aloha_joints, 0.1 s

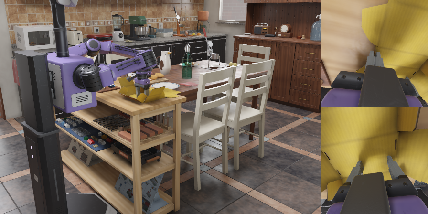R joints 104 15 67 82 -48 -88 88, 532 -28 15, 1 0 -100, -2 -100 0, 72. L joints 109 -1 37 44 -11 -87 50, 649 95 35, 0 0 -100, -3 -100 0, 6. Torso joints 671. Base. Camera -640 -1480 571, 64 70 -32, 74 -68 -1
[1.904, -0.013, 0.644, 0.774, -0.195, -1.511, 0.877, 0.07, 1.819, 0.270, 1.175, 1.424, -0.833, -1.535, 1.532, 0.76, 0.671, 0.000, 0.000, 0.000]

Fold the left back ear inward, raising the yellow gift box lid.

[1.953, 0.041, 0.691, 0.899, -0.305, -1.430, 0.910, 0.04, 1.804, 0.257, 1.162, 1.416, -0.844, -1.536, 1.524, 0.77, 0.670, 0.000, 0.000, 0.000]
